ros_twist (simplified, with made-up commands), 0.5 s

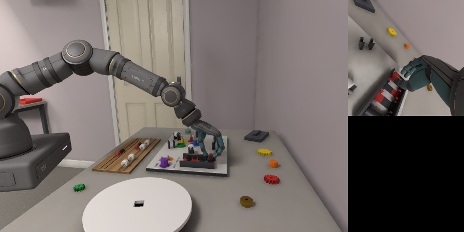R 672 -39 51, 0 0 -100, 94 -34 0, 16, tips 13 25 104, 20 54 105, 6 54 105. Base. Camera 502 -658 319, 10 97 -22, 99 -11 -5

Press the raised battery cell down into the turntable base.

twist: {linear: {x: 0.000, y: 0.000, z: 0.002}, angular: {x: 0.00, y: 0.00, z: 0.00}}
gripper: {position: 0.008}
thumb: {thumb_x: 0.000, thumb_y: 0.008, thumb_z: 0.000}
index: {index_x: 0.000, index_y: -0.009, index_z: 0.000}
middle: {middle_x: 0.000, middle_y: -0.009, middle_z: 0.000}
cmd_vel: {linear: {x: 0.000, y: 0.000}, angular: {z: 0.000}}
